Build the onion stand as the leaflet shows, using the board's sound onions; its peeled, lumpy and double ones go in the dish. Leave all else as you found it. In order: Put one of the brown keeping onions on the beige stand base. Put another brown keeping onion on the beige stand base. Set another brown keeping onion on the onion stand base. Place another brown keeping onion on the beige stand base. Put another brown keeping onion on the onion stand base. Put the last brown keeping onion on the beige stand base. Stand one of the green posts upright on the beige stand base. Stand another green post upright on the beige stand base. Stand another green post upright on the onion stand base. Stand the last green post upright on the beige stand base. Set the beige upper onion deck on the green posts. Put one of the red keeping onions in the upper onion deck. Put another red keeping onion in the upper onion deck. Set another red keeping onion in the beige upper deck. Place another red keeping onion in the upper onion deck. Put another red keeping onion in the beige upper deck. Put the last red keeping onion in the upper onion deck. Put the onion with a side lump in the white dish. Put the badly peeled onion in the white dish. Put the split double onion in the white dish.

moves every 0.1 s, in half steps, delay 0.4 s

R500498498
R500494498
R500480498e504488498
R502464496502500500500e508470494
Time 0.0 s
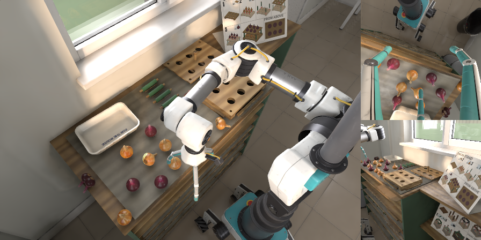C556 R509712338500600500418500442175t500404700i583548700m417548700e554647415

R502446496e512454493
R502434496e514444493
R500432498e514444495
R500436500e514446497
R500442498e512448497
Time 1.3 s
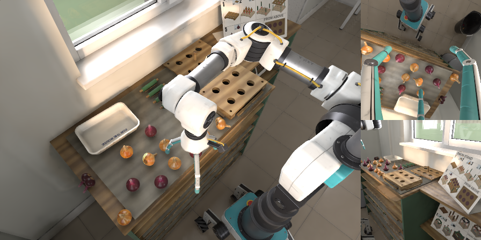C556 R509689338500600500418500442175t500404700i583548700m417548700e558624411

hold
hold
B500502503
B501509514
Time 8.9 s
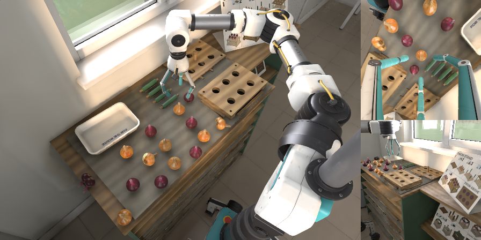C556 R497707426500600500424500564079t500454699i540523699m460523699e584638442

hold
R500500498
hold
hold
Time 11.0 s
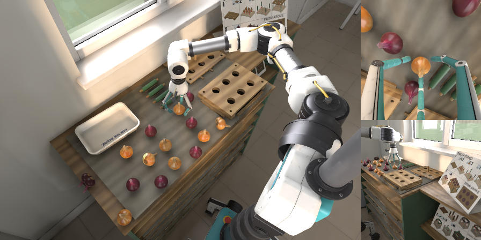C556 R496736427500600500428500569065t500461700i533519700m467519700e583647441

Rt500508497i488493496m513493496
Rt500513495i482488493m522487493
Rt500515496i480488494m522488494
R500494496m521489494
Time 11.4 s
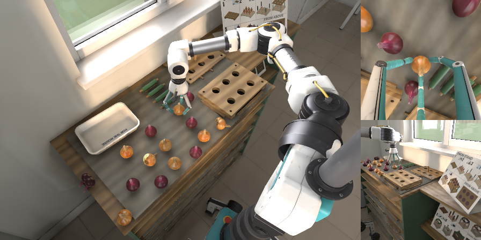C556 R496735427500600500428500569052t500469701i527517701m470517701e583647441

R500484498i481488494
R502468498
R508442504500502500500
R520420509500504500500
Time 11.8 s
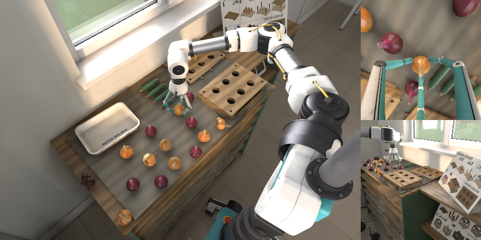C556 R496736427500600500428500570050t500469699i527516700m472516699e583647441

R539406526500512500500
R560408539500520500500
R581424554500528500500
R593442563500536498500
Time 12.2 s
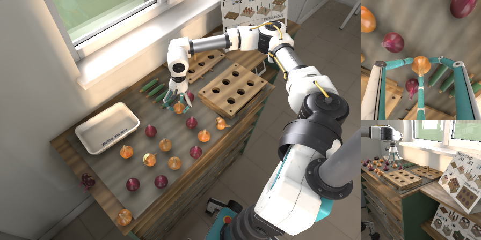C556 R497730428500600500428500570050t500469699i527516699m473516699e585644441

R597460567500540498500
R595474565500544498500
R591484563500544500500
R589492558500544500500
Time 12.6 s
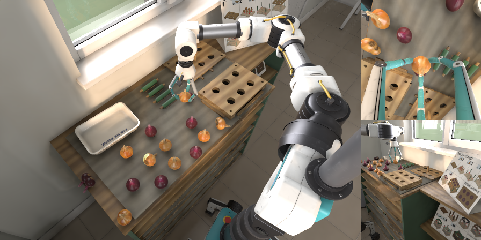C556 R508715435499600500438499578050t500469699i527516699m473516699e599639442

R585494558500544498500
R585496558500546498500
R585496558500546498500
R589498560502546500500
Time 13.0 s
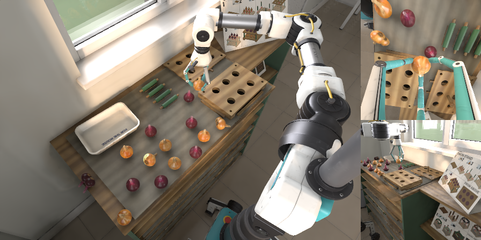C556 R524711447499600500460500592050t500469699i527516699m473516699e615638440

R593500563502544500500
R599504567502544500500
R601510569500540498500
R603518571500536498500
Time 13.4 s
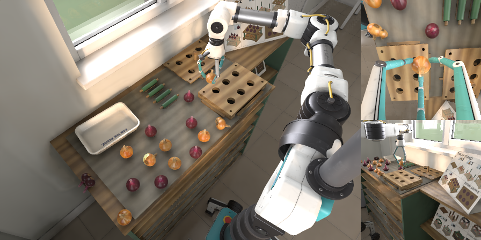C556 R541711460500600500490500599050t500469699i527516699m473516699e627638436

R597532567500528500500
R589548560502520500500
R566558541502512500500
R539560524
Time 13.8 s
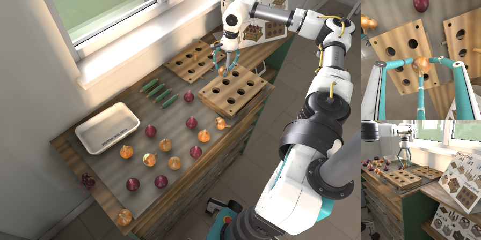C556 R556713470500600500512500599050t500469699i527516699m473516699e638637432

R516548509
R504532500
R502516496
hold
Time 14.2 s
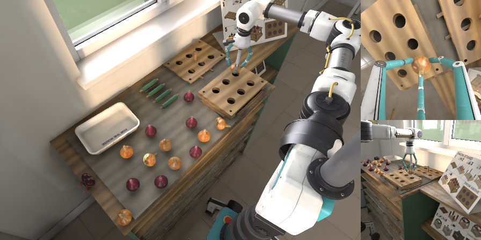C556 R570721481500600500524500597050t500469699i527516699m473516699e643637429

hold
R500502498t500510498i485491496m515492497
R500504498t500504499i495497499m505497499
R500504498t500499500i501500500m499500500
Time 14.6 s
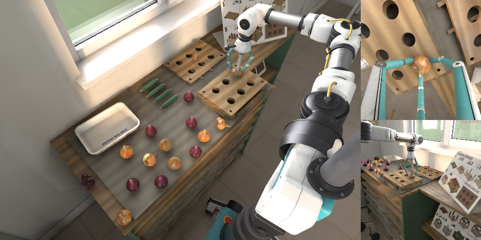C556 R571727481500600500524500597050t500470699i527516699m473516699e642638429

Ri501500500m499500500
Rt500498500i501500500m498500500
Rt500497500i501501500m498501500
R500486496t500494500i504503500m495503500
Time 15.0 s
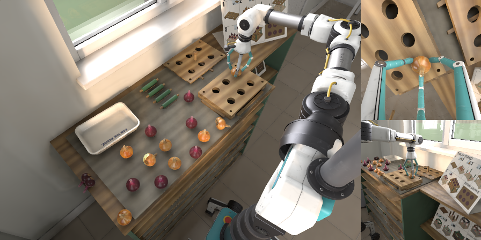C556 R571728482500600500524500597052t500469699i529517700m472517699e642638429

R496472490t500489500i510506499m491505500
R484456467t500490500m491504500
R469450438500502500500t500493501i506503500m494503500
R452456408500508500500i501500500
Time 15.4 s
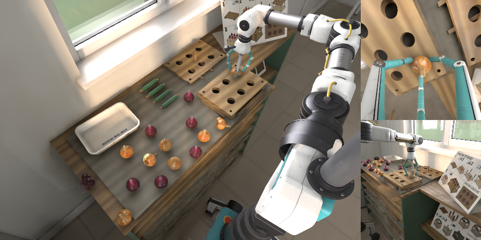C556 R571728482500600500524500597058t500465699i531518700m469518699e642638429

R443468389500516500500
R438480379498524500500
R438486377498530500500
R438492375498538500500
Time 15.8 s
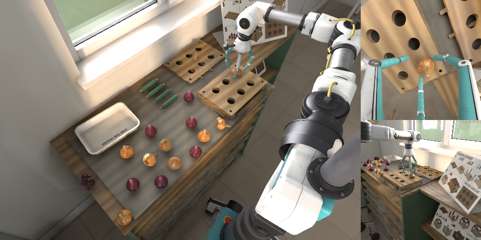C556 R567721473500600501525499597078t500455700i540523699m461523699e644637428

R438494377498542500500
R440496379498546500500
R440496383498546500500
R442498385500548500500
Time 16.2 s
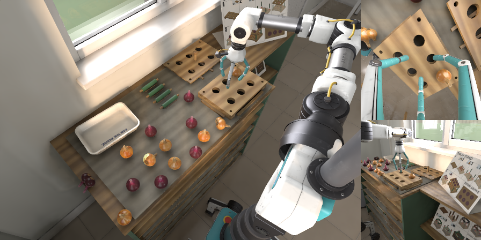C556 R555718450500600501544499590078t500454700i539523699m461523699e642637429

R442498383500548502500e445500527
R442498381500546502500e433496527
R440494379500544502500
R438496375498542500500
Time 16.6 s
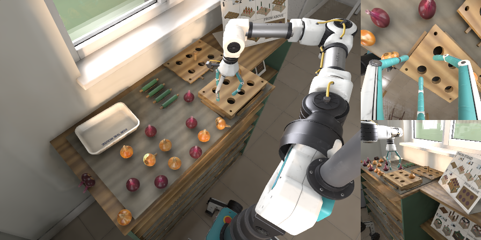C556 R546718432500600500565499576078t500454700i539523699m461523699e634639433

R438498377498536500500
R442498383498528500500
R447498393500518500500e397506517
R460498418500512500500
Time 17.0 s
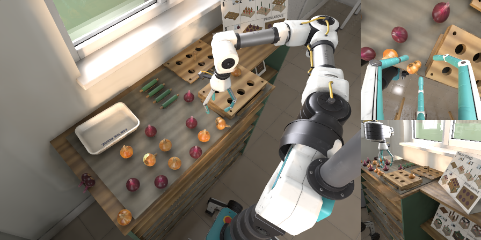C556 R535718412500600501582500557078t500454700i539523699m461523699e619639439

R473498443
R487498469
hold
hold
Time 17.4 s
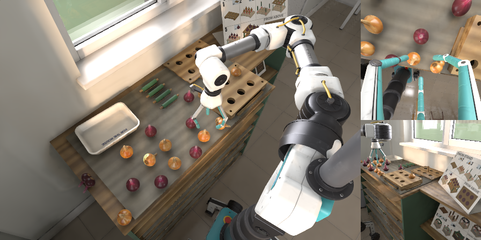C556 R525718392500600501590500544078t500454700i539523699m461523699e599641442

hold
hold
hold
R500506498t500505499i496498500m504498500
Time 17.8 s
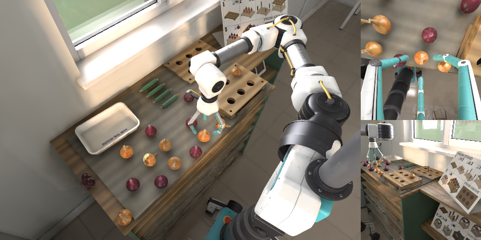C556 R524718390500600500590500544078t500454700i539523699m461523699e595641442

R500518498
R500540498t500505500i496498500m504497500
R500558500t500503500i496498500m504498500
R500568500t500508499i490494498m510494498
R500568500t500502500i498499500m503499500
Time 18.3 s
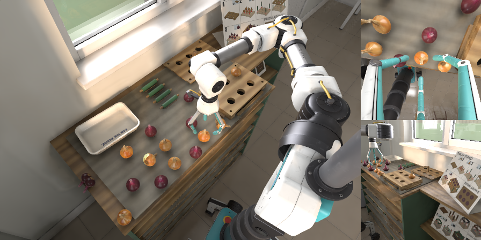C556 R524719390500600500590500544072t500458699i537521699m463521699e595642442

R500554498t500498501i502501501m498501501
R500538496m495503501
R500518496t500498500
hold
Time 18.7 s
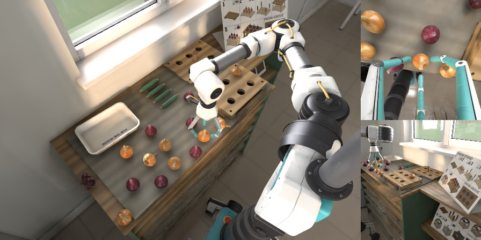C556 R524732390500600500590500544058t500464699i530518699m470517699e595646442

hold
hold
Rt500503500i497498500m502499500
Rt500508500i492496500m507496500
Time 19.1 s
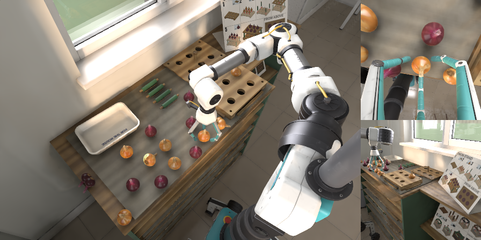C556 R524736390500600500590500544065t500461699i534520700m466520699e594648442

Rt500512500i489494500m510494500
Rt500512500i489494500m510494500
Rt500502500i498499499m501499500
Rt500505498i491494497m508495498
Rt500511496i484490494m516491495
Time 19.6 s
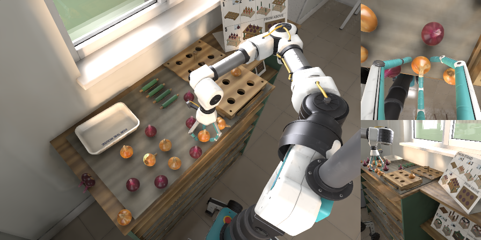C556 R524736390500600500590500544051t500469700i527516700m472516700e594648442

Rt500515496i479488494m521488494
R500496498m520489494
R500486498
R502470500
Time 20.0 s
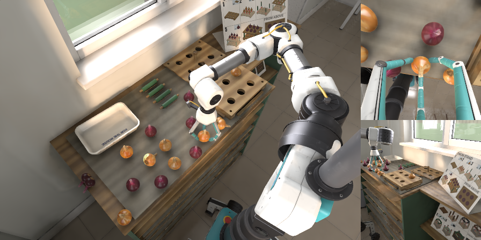C556 R524736390500600500590500544049t500470699i527516700m472516700e594648442

R511446511
R525428525e558462501
R546422548
R565430569
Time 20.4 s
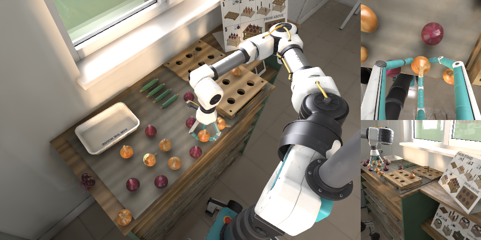C556 R524734391500600500590500544048t500470699i526515699m473516699e595648442

R578448584
R584464592
R586478594
R585488596
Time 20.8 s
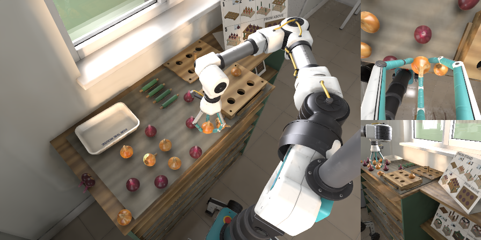C556 R532721400500600500590500544048t500470699i526515699m473516699e608641441

R585492596
R585496596
R587496596
R587498596e585492446
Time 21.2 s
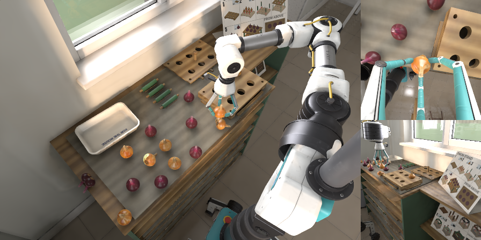C556 R545717415500600500590500544048t500470699i526515699m473516699e631638435

R587498596e573498449
R585500596
R585502596
R585506596
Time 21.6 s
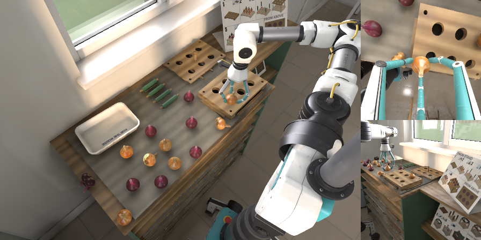C556 R560717432500600500590500544048t500470699i526515699m473516699e648636425

R586512594
R582520590e523500479
R565532569e515506487
R544540546e506506494
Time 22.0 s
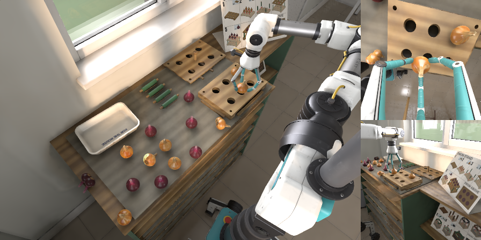C556 R575718450500600500590500544048t500470699i526515699m473516699e658636418

R523538521
R510530508
hold
R500506496i480489494m521490494
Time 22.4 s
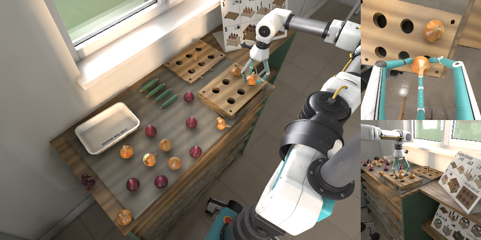C556 R587723463500600499590500544048t500470699i526515699m473516699e661636415

hold
R500500496
hold
Rt500510498i484493496m515492496
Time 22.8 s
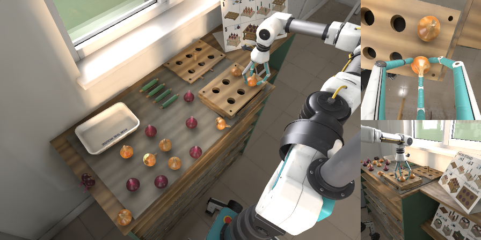C556 R588727465500600500590500544048t500470699i526515699m473516699e660636415

R500502496t500503499i495497499m505497499
R500504498t500499500i501500500m499500500
Rt500499500i501501500m499501500
Rt500498500i501501500m498501500
Rt500498500i501501500m498501500
R500496496t500495500i505503500m495503500
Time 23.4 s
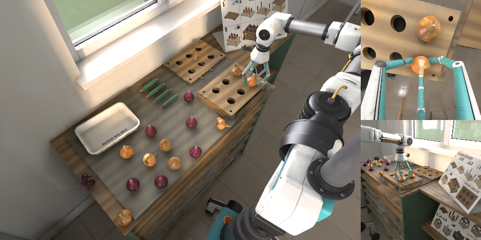C556 R588728465500600500590500544050t500469699i528515700m473516699e660636416

R500484496t500489500i509506499m491505500
R494472492t500489501i509506500m491505501
R475458477m494503500
R452452458m497501500
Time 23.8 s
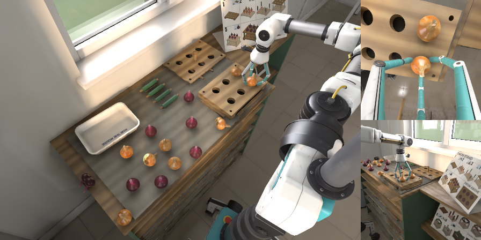C556 R588728465500600500590500544055t500467699i530517700m471518699e660636416

R425456438
R408468423
R400480415498502500500
R396486413498504500500
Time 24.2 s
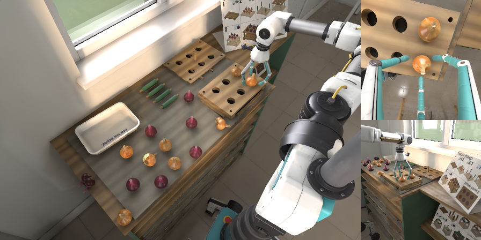C556 R586724463500600500590500544077t500455700i539523700m462523700e660636416

R396492413498506500500
R396494413500506500500
R396496413500506500500
R396496413500506502500
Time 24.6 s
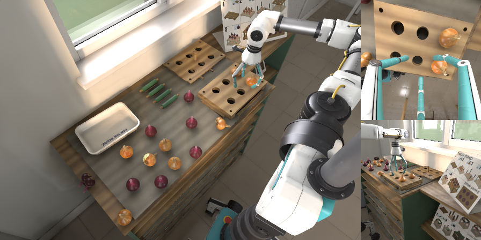C556 R568719449500600500590500543078t500455700i539523700m461523699e652636422

R396496413500506502500
R398498413500506500500e400508545
R398498413500508500500e388506541
R396496413500508500500e380504536
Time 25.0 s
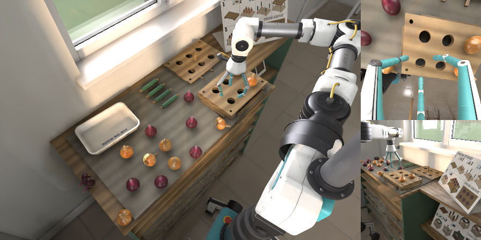C556 R552718436500600500592499540078t500455700i539523700m461523699e638638431

R396498411498508502500e376506528
R396498413498506502500e377504522
R398498413500506502500
R398496413500506500500
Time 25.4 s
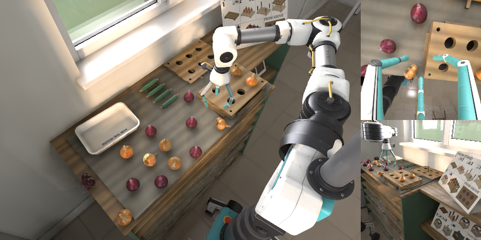C556 R534718421500600500593499536078t500455700i539523700m461523699e617639439

R398496413500506500500
R396496413500506500500
R398498413
R398498413500504502500
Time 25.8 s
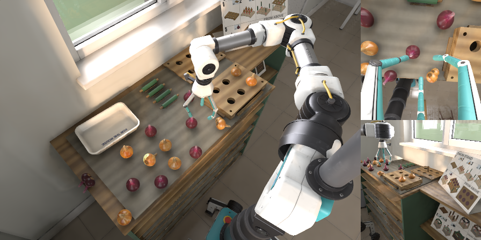C556 R516718406500600500595500532078t500455700i539523700m461523699e593640442

R404498419
R413498428e401498467
R435498445500502502500e427498472
R456496460
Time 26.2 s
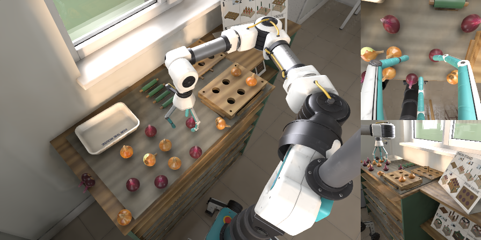C556 R498718391501600500596499529078t500455700i539523700m461523699e568642439

R479498479
hold
hold
hold
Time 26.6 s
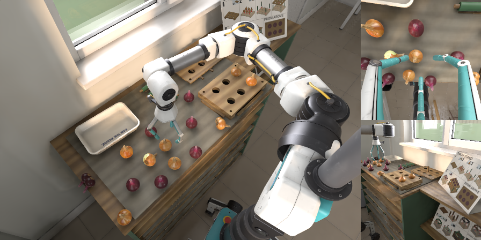C556 R484718380500600500596500528078t500455700i539523700m461523699e553642433

hold
hold
hold
hold
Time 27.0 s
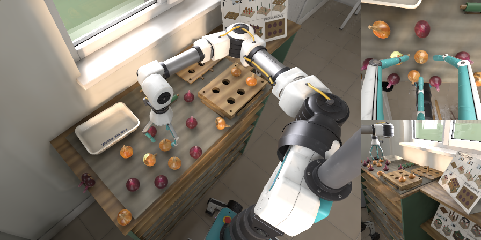C556 R482718378500600500596500528078t500455700i539523700m461523699e552642433

R500508498t500505500i496497500m504497500
R500518500
R498540502t500505500i496497500m504497500
R496558504t500504499i495497499m505498499
R496570502t500509498i489494498m510494498
R498568500t500499500i500501500m501500500
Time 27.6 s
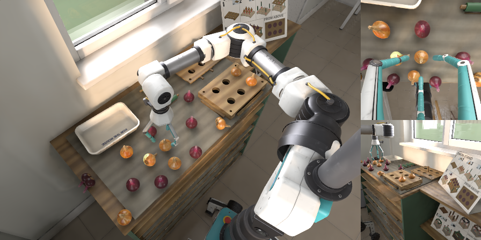C556 R482720378500600500596500528071t500459700i536521700m464521699e552643433

R500554498t500497501i503502501m497502501
R500536498
R500518498
hold
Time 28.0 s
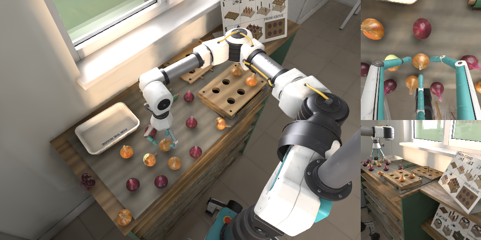C556 R481731379500600500596500528054t500466698i528516698m471517698e552648432

hold
hold
Rt500503500i497498500m502499500
Rt500509500i493496500m507496500
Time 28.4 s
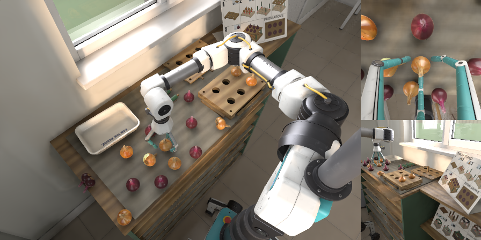C556 R481736379500600500596500528066t500461700i534519700m466520699e552651432

Rt500512500i489494500m510494500
Rt500513500i489494500m510494500
Rt500502499i498499499m501499499
Rt500507497i491494497m509495497
Rt500512496i484490494m516490495
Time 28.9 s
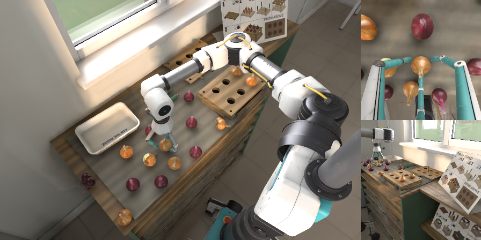C556 R481736379500600500596500528052t500468700i528516700m471517700e552651432

Rt500516496i480488494m521488494
R500496498
R500486498
R502468498
R508440504
